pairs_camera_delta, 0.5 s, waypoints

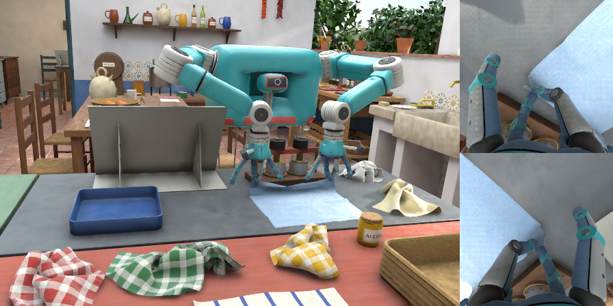R 81 86 1222, -4 96 27, -24 -27 93, 0, tips 0 -6 123, 75 0 122, 0 7 124, -84 0 118. L 327 79 1286, -2 97 23, 24 23 -94, 0, tips 0 6 124, 75 0 122, 0 -6 124, -81 0 120. Base. Camera 452, 4 -96 -26

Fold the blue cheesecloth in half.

R: position x=+6 y=-10 z=-18 thumb thumb_x=+0 thumb_y=+30 thumb_z=-25 index index_x=+0 index_y=+0 index_z=+0 middle middle_x=+0 middle_y=-41 middle_z=-43 ring ring_x=-1 ring_y=+0 ring_z=-1 | L: position x=+6 y=-10 z=-18 grip=+1 thumb thumb_x=+0 thumb_y=-32 thumb_z=-27 index index_x=+0 index_y=+0 index_z=+0 middle middle_x=+0 middle_y=+40 middle_z=-42 ring ring_x=-4 ring_y=+0 ring_z=-3 | base forward=+0 left=+0 turn_left=+0.0
